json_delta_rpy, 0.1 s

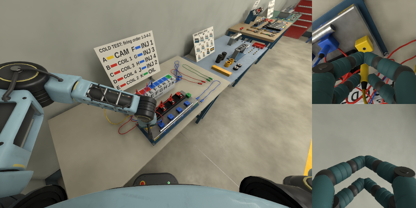R 395 -172 1544, 51 60 61, -1 -71 70, 0, tips 19 -3 129, 19 6 130, -19 5 130, -19 -5 130. L 390 32 964, 27 4 -96, -17 99 -1, 0, tips 19 5 129, 19 -5 130, -19 -11 131, -19 12 131. Base. Head -2 52. Camera 128 -4 1461, 61 -2 -79, -4 -100 0

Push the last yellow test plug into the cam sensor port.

{"left": {"position": {"x": 1.0, "y": -0.4, "z": -8.5}, "rotation": {"roll": -0.6, "pitch": -0.1, "yaw": 1.4}}}
